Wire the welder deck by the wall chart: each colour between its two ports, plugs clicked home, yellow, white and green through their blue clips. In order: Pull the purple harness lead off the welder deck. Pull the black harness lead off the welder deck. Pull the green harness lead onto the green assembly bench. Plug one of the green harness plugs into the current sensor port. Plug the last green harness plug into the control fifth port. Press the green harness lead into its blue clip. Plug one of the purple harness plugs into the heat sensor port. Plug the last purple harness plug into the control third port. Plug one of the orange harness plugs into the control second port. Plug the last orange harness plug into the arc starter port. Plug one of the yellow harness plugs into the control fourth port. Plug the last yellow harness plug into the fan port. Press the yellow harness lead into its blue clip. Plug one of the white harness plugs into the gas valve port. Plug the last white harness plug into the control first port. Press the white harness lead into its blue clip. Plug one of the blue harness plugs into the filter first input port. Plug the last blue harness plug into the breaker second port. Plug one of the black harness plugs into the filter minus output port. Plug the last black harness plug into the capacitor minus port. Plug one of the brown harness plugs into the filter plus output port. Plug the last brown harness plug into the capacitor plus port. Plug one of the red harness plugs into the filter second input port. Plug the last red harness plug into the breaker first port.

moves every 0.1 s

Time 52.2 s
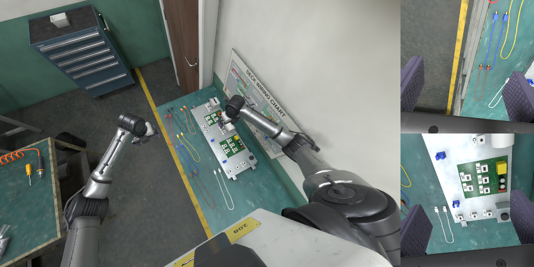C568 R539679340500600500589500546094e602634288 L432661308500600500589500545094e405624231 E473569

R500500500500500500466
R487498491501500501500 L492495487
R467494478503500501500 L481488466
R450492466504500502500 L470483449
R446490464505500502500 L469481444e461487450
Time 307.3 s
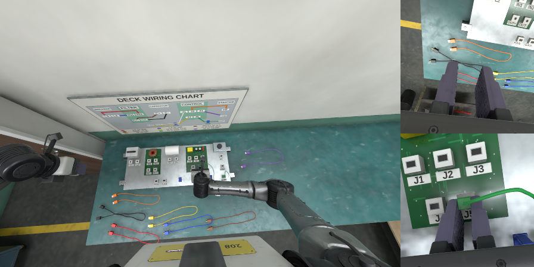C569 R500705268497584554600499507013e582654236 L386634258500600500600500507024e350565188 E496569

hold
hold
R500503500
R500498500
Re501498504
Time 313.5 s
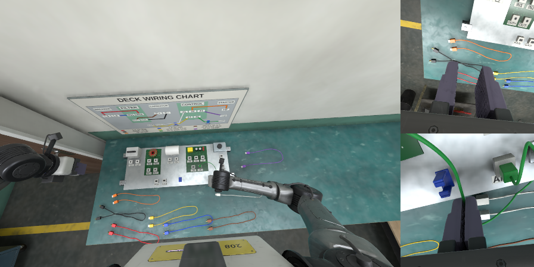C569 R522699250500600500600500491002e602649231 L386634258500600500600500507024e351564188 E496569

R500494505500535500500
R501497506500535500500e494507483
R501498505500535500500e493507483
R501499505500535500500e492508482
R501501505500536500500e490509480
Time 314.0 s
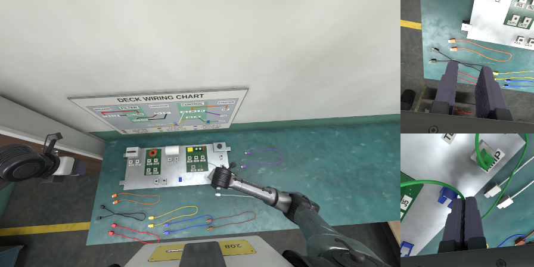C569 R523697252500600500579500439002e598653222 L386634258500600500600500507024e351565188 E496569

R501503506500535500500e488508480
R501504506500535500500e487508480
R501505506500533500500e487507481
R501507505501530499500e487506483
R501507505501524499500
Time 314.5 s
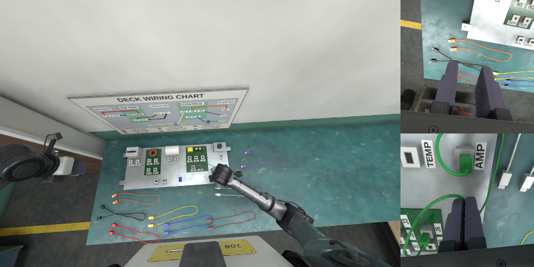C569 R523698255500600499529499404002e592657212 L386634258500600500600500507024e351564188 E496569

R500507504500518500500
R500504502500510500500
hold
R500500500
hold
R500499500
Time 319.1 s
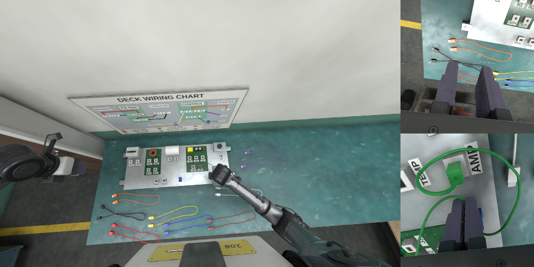C569 R523703256500600501500501400002e588658207 L386634258500600500600500507024e351564188 E496569

R500484499499494500500
R499486497500481500500
R497489495500469500500
R497491494500461500500
R496491494500458500500e515491528
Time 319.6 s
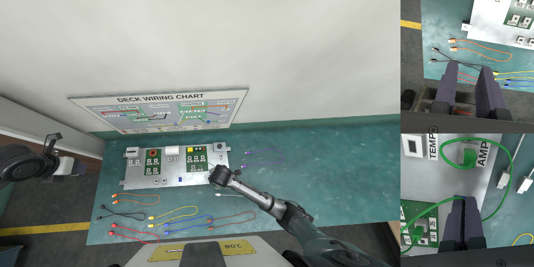C569 R522697254500600501546501411002e593656214 L386634258500600500600500507024e351564188 E496569

R496492493500457500500e514490530
R496493494500457500500e511490528
R495495494499457500500e508491526
R495497495499457500500e505491527
R494498496500457500500e503491527
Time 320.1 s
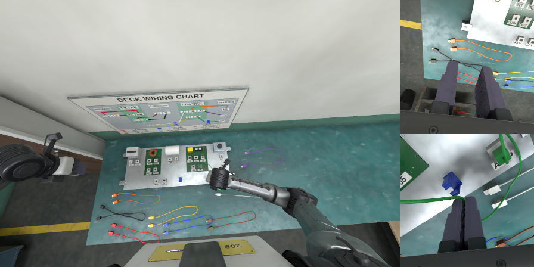C569 R520694251500600500595500469002e598651228 L386634258500600500600500507024e351564188 E496569

R494498497500457500500e501490527
R493499499500457500500e499490528
R493500501500457500500e497490528
R492501501500457500500e495489528
R491501502500457500500
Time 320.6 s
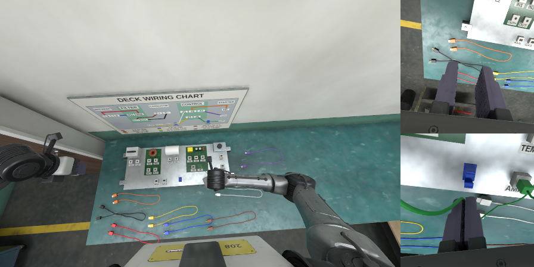C569 R516694251500600501590500544002e598646243 L386634258500600500600500507024e351564188 E496569

R491503504500457500500
R491504504500457500500
R491506505500457500500
R492507506500457500500
R493509507500459500500
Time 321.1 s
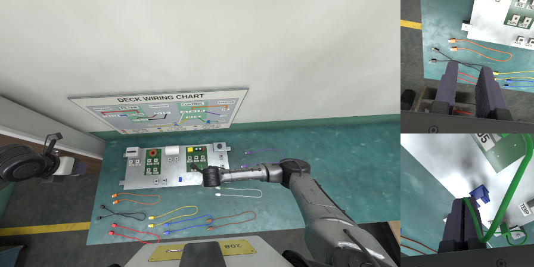C569 R511697253500600501533500594002e593641256 L386634258500600500600500507024e351565188 E496569

R493509506500463499500e488488523
R494509505500470499500e489490519
R496507504500478500500e492493513
R498504502500488500500
hold
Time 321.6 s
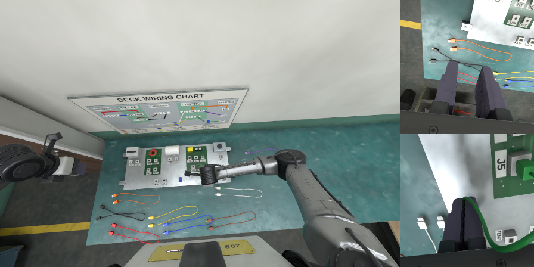C569 R509701255500600501493499600002e588636264 L386634258500600500600500507024e351564188 E496569

hold
hold
R500503499499494500500
R500507498499488500500
R499509498500487500500
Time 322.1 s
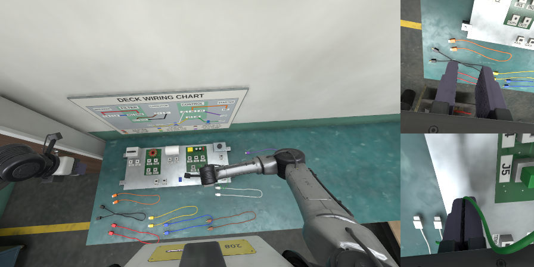C569 R509702255500600500482500598001e588636265 L386634258500600500600500507024e351564188 E496569

R499509498500490500500
R499510499
R500511500
R500511500
R500510499
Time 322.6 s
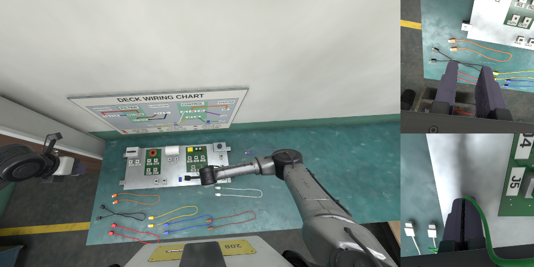C569 R509707254500600500476500597001e586637264 L386634258500600500600500507024e351564188 E496569

R500507497
R501503494
R501502494
hold
hold
hold
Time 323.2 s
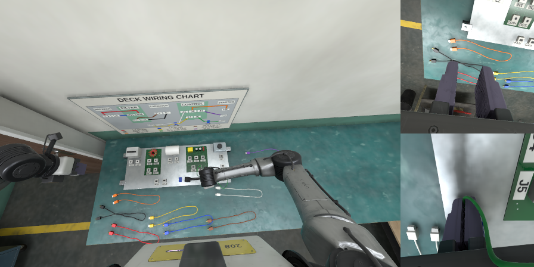C569 R509709253500600500476500597002e586638263 L386634258500600500600500507024e351564188 E496569

hold
R501501499500500500514
hold
hold
hold
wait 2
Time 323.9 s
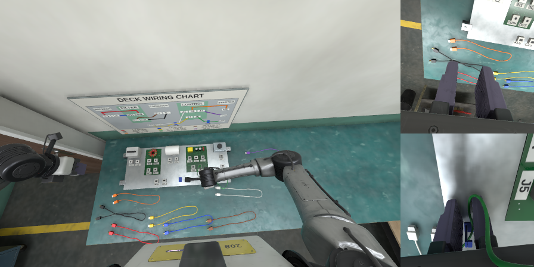C569 R509709253500600500476500597016e586638263 L386634258500600500600500507024e351564188 E496569

R500496500
R500490500
R500482501
R501475501
R509472502
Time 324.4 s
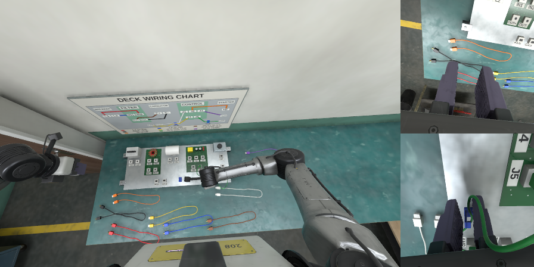C569 R509701253500600500476500597016e587636265 L386634258500600500600500507024e351564188 E496569

R520474504
R522482506
R512492503
hold
hold
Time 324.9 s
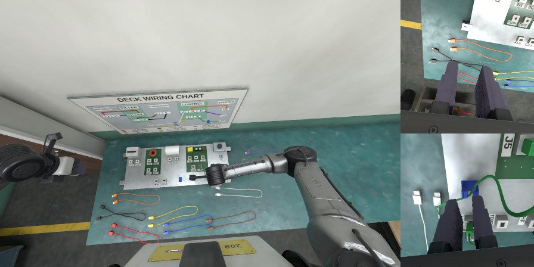C569 R516694254500600500476500597016e595631266 L386634258500600500600500507024e351564188 E496569

hold
R501496505
R500491511
R499487519e500488512
R498488522
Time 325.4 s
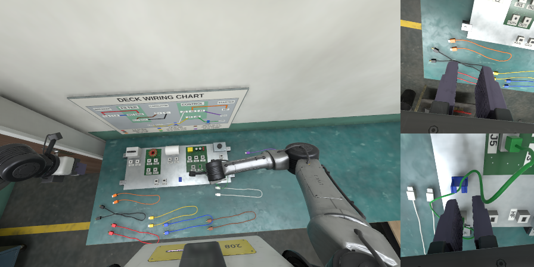C569 R516691260500600500476500597016e595629268 L386634258500600500600500507024e351564188 E496569

R498493516
hold
hold
hold
R501501497500508500504
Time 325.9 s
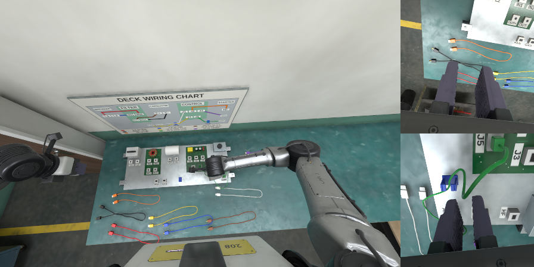C569 R515690263500600500477500597016e595627270 L386634258500600500600500507024e351564188 E496569

R501502493500517500500
R501504489500526500500
R499506487500531500500
R496512489500531500500
R491518492500526500500
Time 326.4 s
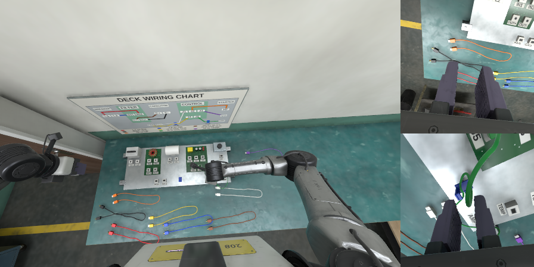C569 R514693257500600500524500597020e595634262 L386634258500600500600500507024e351564188 E496569

R487522498500517500500
R486522502500508500500
R488517503
R491512503
R495506501
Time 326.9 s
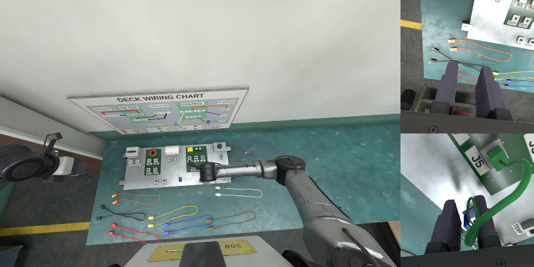C569 R508702258500600500535500594020e589640259 L386634258500600500600500507024e351564188 E496569

hold
hold
R501500500500500500480
hold
hold
hold
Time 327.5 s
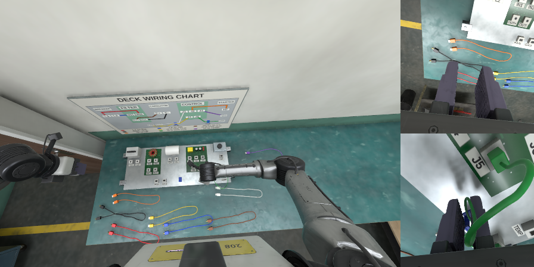C569 R508702258500600500535500594007e589640259 L386634258500600500600500507024e351564188 E496569

hold
hold
hold
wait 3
R499505501500501500500
R499510501
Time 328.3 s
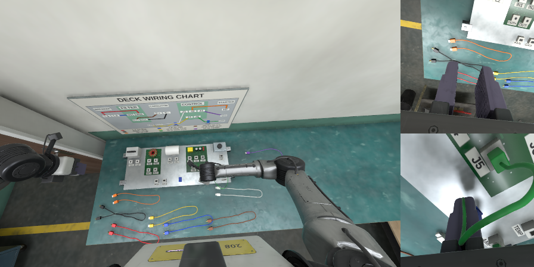C569 R508703258500600500535500593000e588641258 L386634258500600500600500507024e351564188 E496569

R499513501
R500513501e497501500
R500510501
R500507501
R500504502500504500500
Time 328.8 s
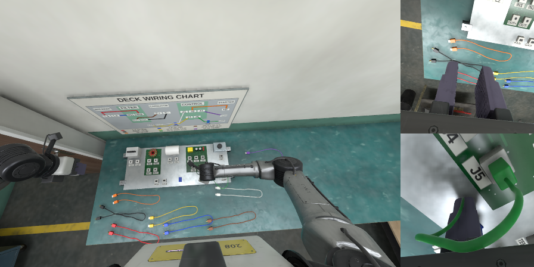C569 R508709258500600500536500593000e587641258 L386634258500600500600500507024e351564188 E496569

R500502504500508500500
R500501505501509500500
R500501505501507500500
R500501503500504500500
R500501502500502500500
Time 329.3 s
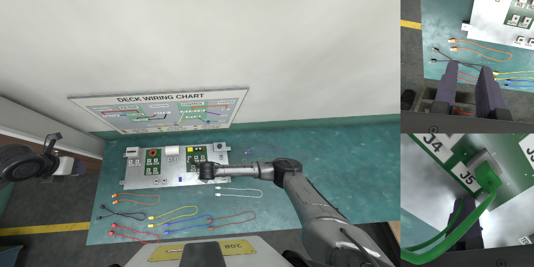C569 R508709260500600500546500589000e587642257 L386634258500600500600500507024e351564188 E496569

hold
hold
R501498500
R501494500
R500491500
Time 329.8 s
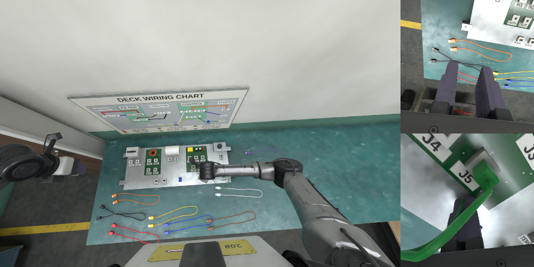C569 R508708260500600500547500588000e588642257 L386634258500600500600500507024e351564188 E496569

R500488500
R499486500
R500484501
R500482500
R501481500
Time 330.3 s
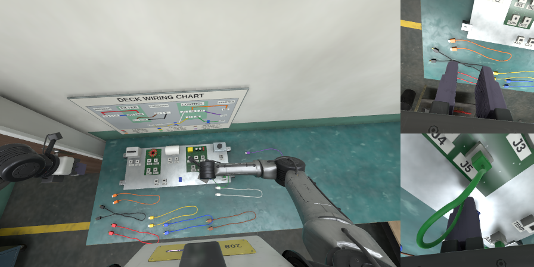C569 R508701260500600500547500588000e589641258 L386634258500600500600500507024e351564188 E496569

R500487500
hold
hold
hold
R502493499500501500528
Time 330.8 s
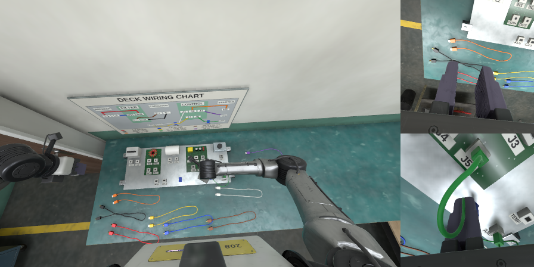C569 R508697260500600500547500588000e589640259 L386634258500600500600500507024e351564188 E496569

R504484497500503500500
R509477495500505500500e511493502
R514475492500507500500
R519476489500510500500
R521479487500511500500
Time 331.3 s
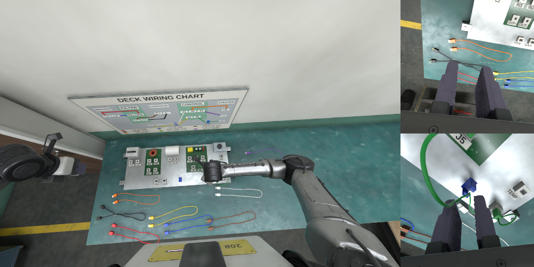C569 R513688258500600500554500584019e595638258 L386634258500600500600500507024e351565188 E496569

R520484487500510500500
R516489490500508500500
R509494495499505500500
R503498498
hold
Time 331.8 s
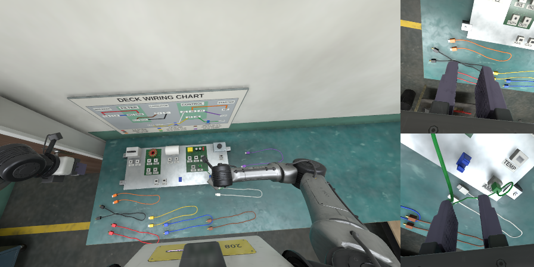C569 R520681253500600500566501576028e602636255 L386634258500600500600500507024e351564188 E496569

hold
R507497505501495500500
R514493511501489500500
R524490516502481502500
R529490516502476504500
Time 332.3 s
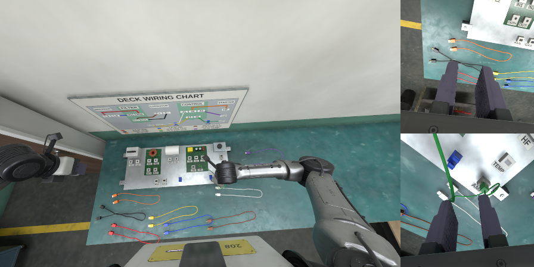C569 R526679256498600501553500585028e608631257 L386634258500600500600500507024e351565188 E496569

R532491513502473505500
R531493511502473506500
R526496507502477506500
R520498504502482505500
R511499501501489503500
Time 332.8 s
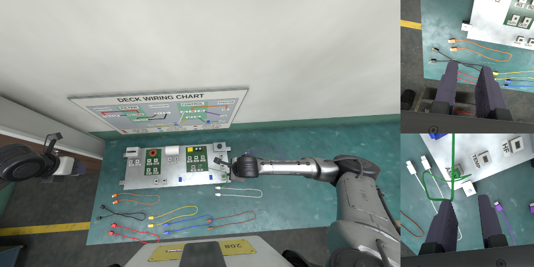C569 R539676262488599502514499599028e625616253 L386634258500600500600500507024e351565188 E496569

hold
R500500500
R499500500
hold
hold
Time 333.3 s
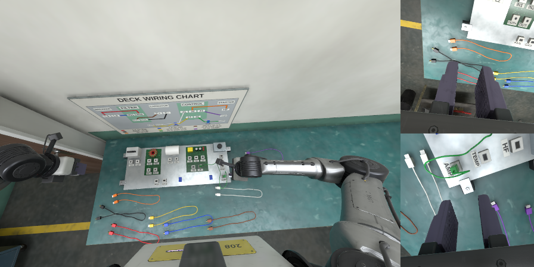C569 R541676262487599502510499600028e627615253 L386634258500600500600500507024e351564188 E496569

hold
hold
hold
R497501502499507498488
R494503503498515494500e486510509
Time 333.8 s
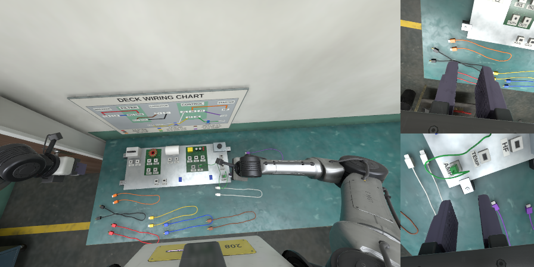C569 R541676262487599502511500599028e626616253 L386634258500600500600500507024e351565188 E496569

R490505505498522491500e478516513
R488507506497526490500e474519512
R488509505495529490500e473520509
R488510504494530491500
R489512504495530492500
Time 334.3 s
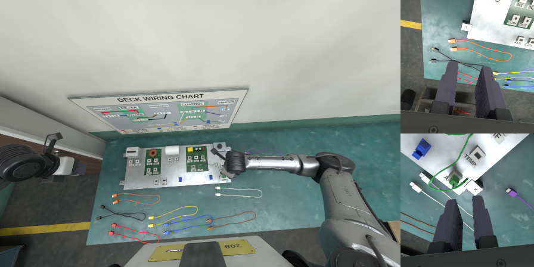C569 R535679264503600497552501585016e614625258 L386634258500600500600500507024e351565188 E496569

R490513503494530493500
R490515503494530494500
R490516502494529496500
R492515501496525497500
R494513500497520498500
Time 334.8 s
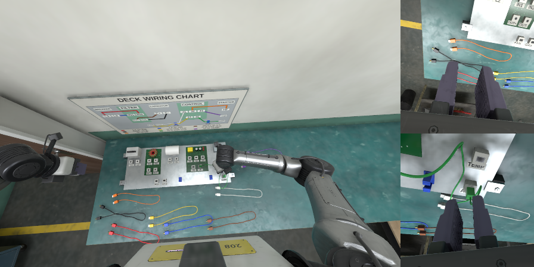C569 R530687265508598482590500544016e605634256 L386634258500600500600500507024e351565188 E496569

R497508500499511499500
R499503500500504500500
hold
hold
R498506502504500502500
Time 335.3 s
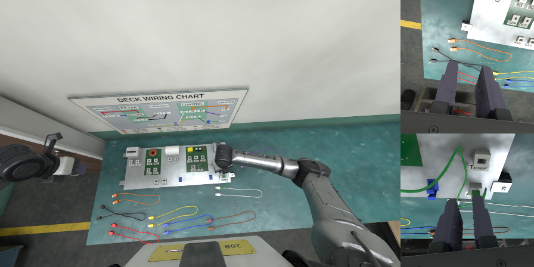C569 R529689265507598481594500534016e604635255 L386634258500600500600500507024e351565188 E496569

R496512504508500504500
R496519504511499504500
R496523505511499504500
R496525504509500503500
R497523503506500503500
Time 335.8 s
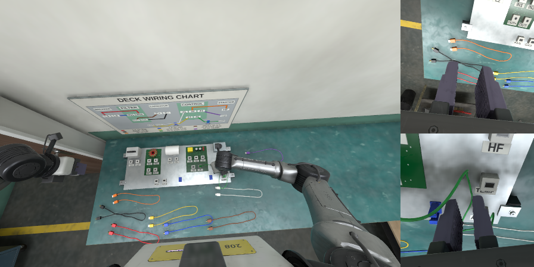C569 R527698267502600495594500535016e604638251 L386634258500600500600500507024e351565188 E496569

R498518501504500502500e499503497
R500514500
R500507501
hold
R500500500
hold
